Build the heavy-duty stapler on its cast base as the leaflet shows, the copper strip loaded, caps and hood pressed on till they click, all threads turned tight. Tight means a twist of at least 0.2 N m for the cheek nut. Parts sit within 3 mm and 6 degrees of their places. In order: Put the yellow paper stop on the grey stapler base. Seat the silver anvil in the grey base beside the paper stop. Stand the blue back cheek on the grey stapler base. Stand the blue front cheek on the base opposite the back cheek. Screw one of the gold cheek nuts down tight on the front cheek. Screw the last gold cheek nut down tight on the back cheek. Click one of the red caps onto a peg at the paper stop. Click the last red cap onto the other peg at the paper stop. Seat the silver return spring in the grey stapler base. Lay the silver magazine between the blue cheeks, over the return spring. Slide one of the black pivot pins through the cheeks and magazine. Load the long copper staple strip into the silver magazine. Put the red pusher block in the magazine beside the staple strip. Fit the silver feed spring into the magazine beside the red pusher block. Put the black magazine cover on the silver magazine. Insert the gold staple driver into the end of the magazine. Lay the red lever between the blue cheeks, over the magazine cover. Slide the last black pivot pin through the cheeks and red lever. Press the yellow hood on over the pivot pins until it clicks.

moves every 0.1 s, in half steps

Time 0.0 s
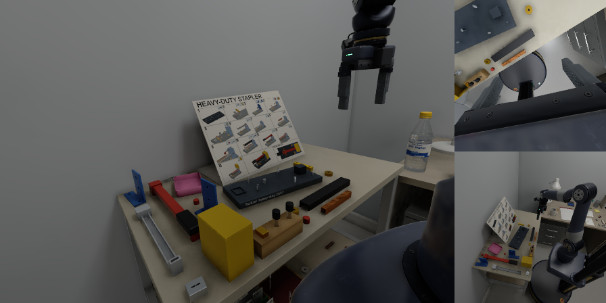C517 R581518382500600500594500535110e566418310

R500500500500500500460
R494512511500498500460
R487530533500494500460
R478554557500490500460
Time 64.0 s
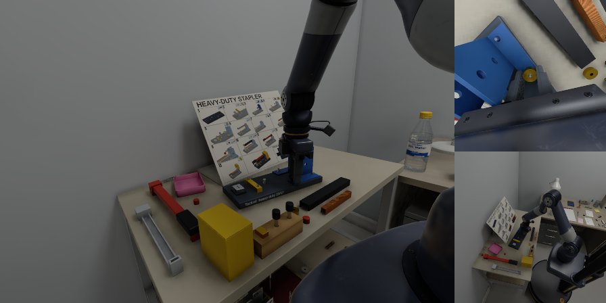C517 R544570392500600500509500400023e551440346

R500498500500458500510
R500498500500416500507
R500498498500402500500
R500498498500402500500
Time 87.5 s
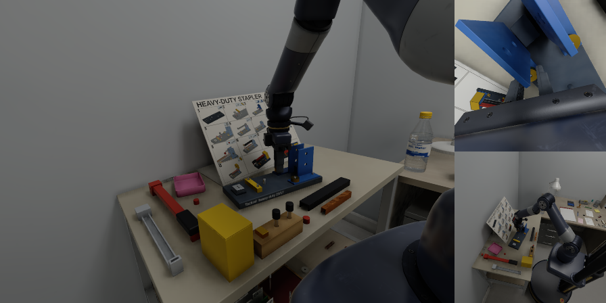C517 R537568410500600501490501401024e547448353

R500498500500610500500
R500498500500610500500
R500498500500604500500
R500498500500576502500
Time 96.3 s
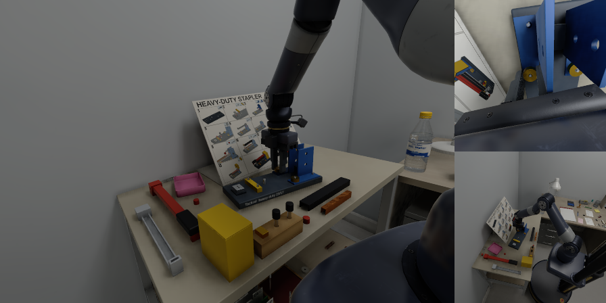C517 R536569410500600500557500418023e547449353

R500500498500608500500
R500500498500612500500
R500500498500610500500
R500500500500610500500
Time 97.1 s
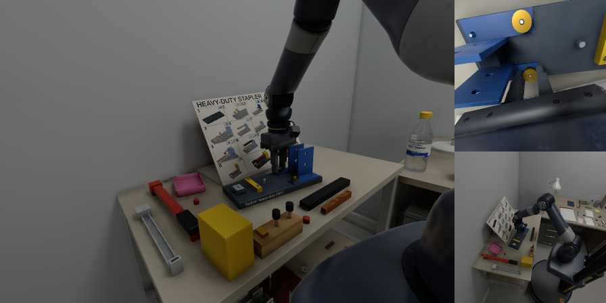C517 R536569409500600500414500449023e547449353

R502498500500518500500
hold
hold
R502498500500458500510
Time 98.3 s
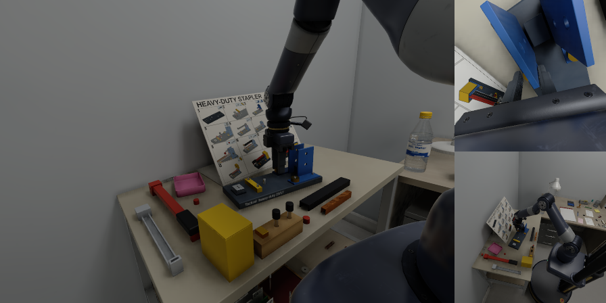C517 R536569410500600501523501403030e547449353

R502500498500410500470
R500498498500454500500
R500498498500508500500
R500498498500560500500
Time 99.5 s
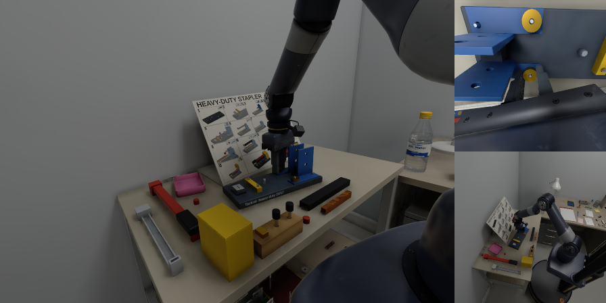C517 R536569409500600500420500440023e547449353

R502498500500536500510
R502498500500478500507
R502498500500426500500
R500498498500404500500
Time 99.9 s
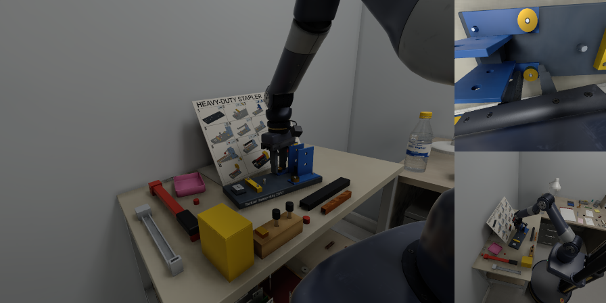C517 R536569410500600500427500431030e547449353

R500498498502400500500
R500498498502400500500
R502498498500402500500
R502500498500400500500
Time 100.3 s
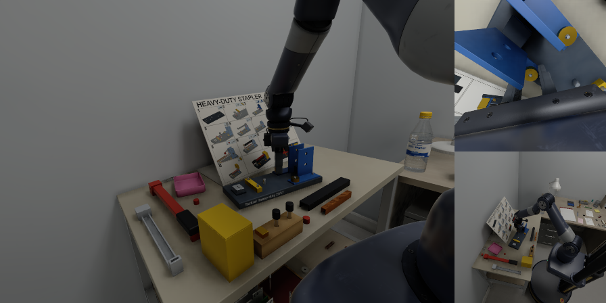C517 R536569410500600501485501401030e547448353

R500500498500400500500
R500498498500400500500
R500498498500410500469
R502498498500456500500
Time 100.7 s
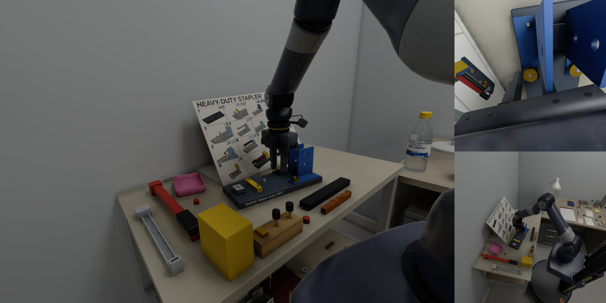C517 R536569410500600501562501422030e547449353

R500498498500508500500
R502498498500558500500
R500498498500594500500
R500498498500608500500
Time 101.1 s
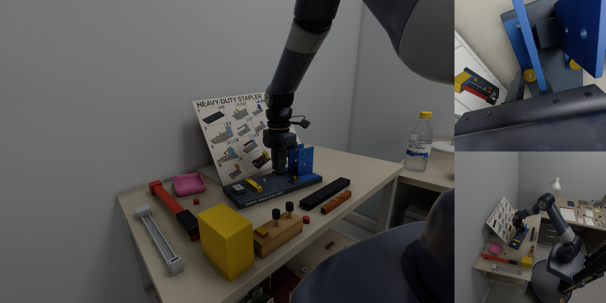C517 R536569410500600501541501409023e547448353

R500498498500610500500
R500498498500612502500
R500498498500610502500
R502498500500610500500
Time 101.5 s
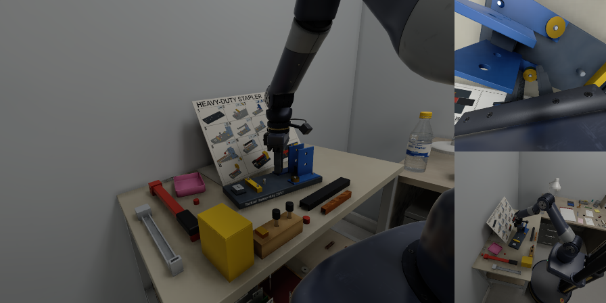C517 R536569410500600501450501413023e547448353

R502498500498604500500
R502498500500576502500
R502498500500536502510
R502498500500478500507
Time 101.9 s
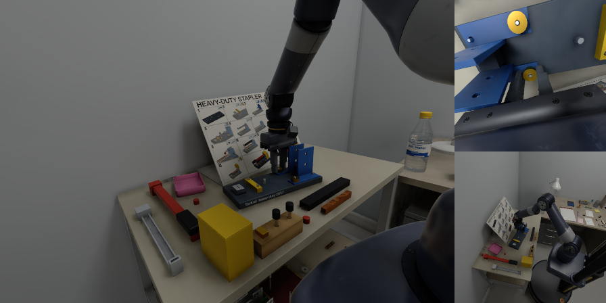C517 R536569410500600500412500452026e547449353

R500498500500426500500
R500498498502402500500
R500500498502400500500
R502498498500400500500
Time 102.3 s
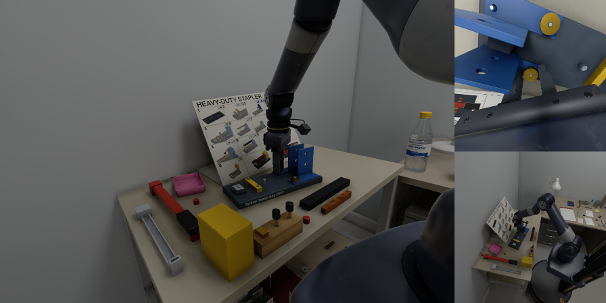C517 R536569410500600501449501414030e547448353

R500498498500400500500
R500498498500400500500
R500500498500400500500
R502500498500400500500
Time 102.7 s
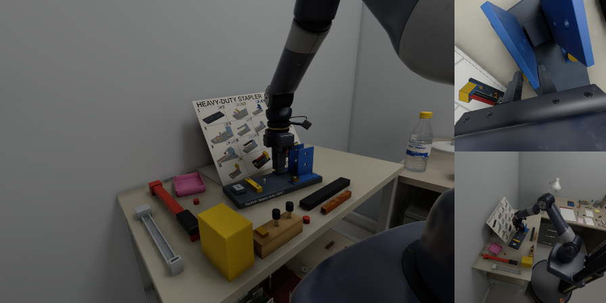C517 R536569410500600501532501405030e547449353

R502498498500410500469
R500498498500456500500
R500498500500508500500
R500498498500558500500
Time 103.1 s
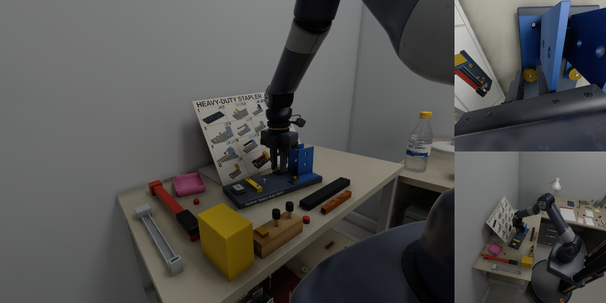C517 R536569410500600500562500421023e547449353

R502498498500594500500
R500498498500610500500
R500498498500610500500
R500498498500610500500
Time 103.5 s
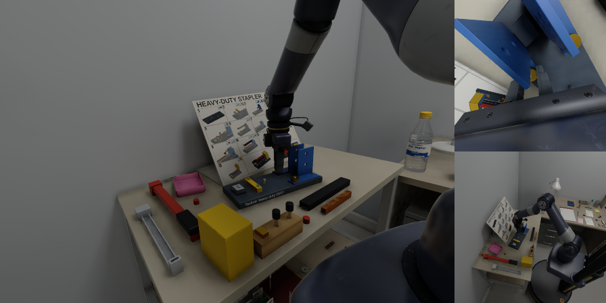C517 R536569410500600500490500401023e547449353

R500498500500610500500
R500498500500610500500
R502498500500606500500
R502498500500578500500
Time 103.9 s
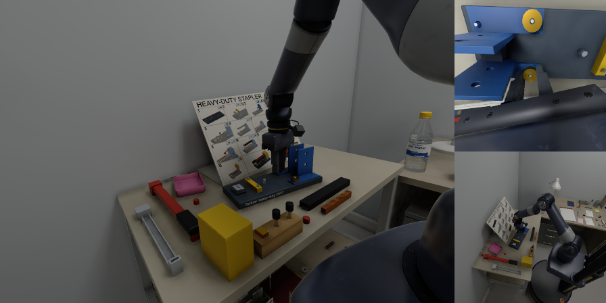C517 R536569409500600500421500439023e547449353

R502498500500544500500
R502498500500518500500
hold
hold
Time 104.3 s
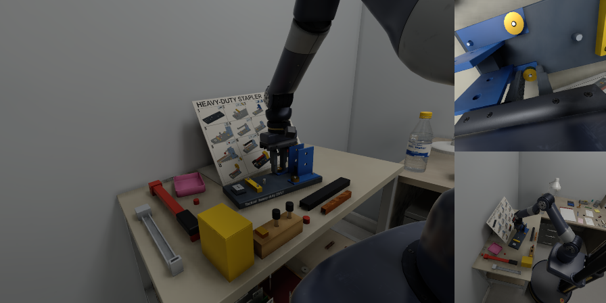C517 R536569409500600500410500457023e547449353

R502498500502458500510
R502498500502416500507
R502498500500400500500
R500500498500400500500
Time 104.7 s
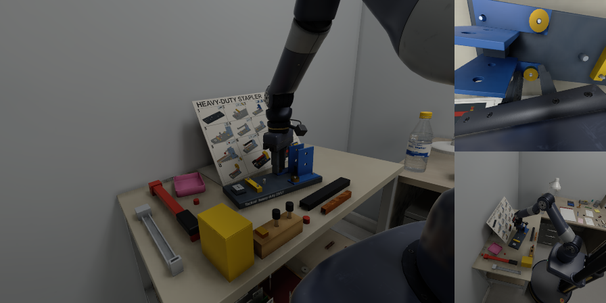C517 R537569410500600501441501419030e547449353

R500500498500400500500
R500498498500400500500
R500498498500400500500
R500498498500402500500
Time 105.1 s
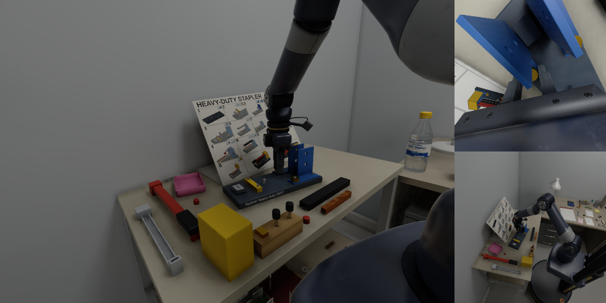C517 R536569410500600501513501401030e547449353

R502498498500400500500
R502498498500410500470
R502498498500454500500
R500498498500508500500
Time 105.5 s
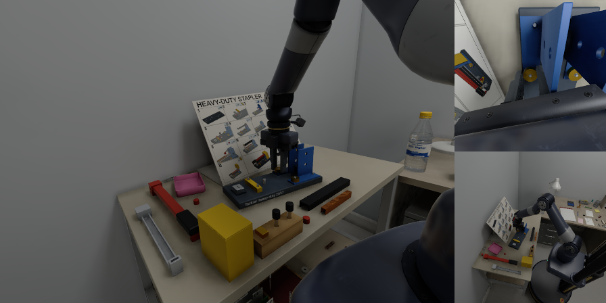C517 R536569410500600501565500424024e547449353

R500498498500560500500
R500498498500594500500
R500498498500608500500
R500498498500610500500
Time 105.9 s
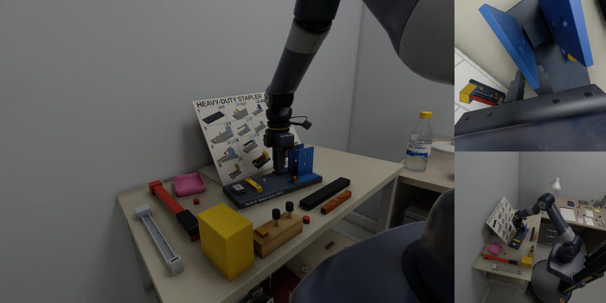C517 R537569410500600501511501401024e547449353

R500498498500610500500
R500498500500610502500
R500498500500610502500
R500498500500606500500
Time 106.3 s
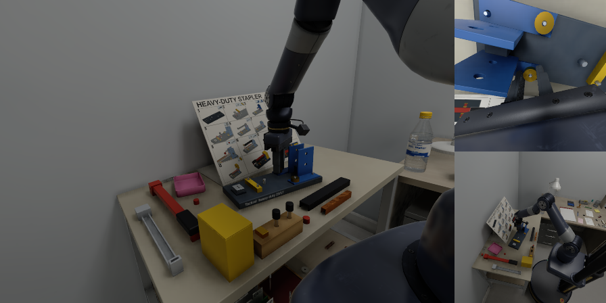C517 R536569409500600501433500425024e547449353

R500498500500576500500
R500498500500534500510
R502498500500476500507
R502500498500426500500
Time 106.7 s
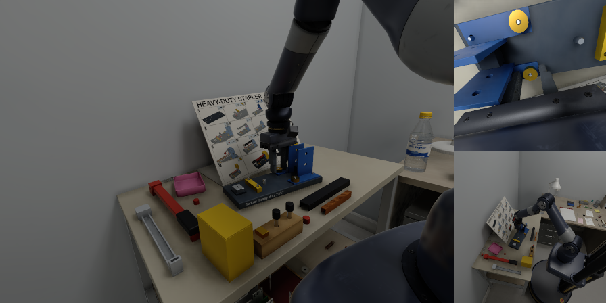C517 R536569410500600500417500444033e547449353

R500500498502406500500
R500498498500402500500
R500498498500400500500
R502500498500400500500
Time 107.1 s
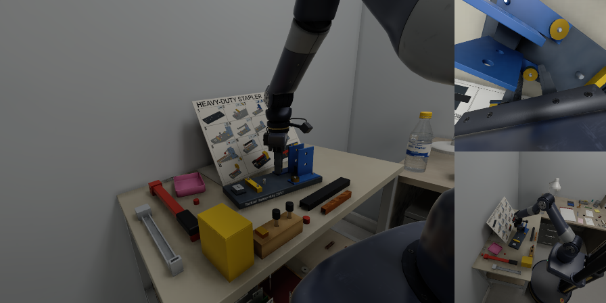C517 R536569410500600501476501403031e547449353

R502498498500400500500
R500498498500402500500
R500498500500402500500
R500498498500410500469
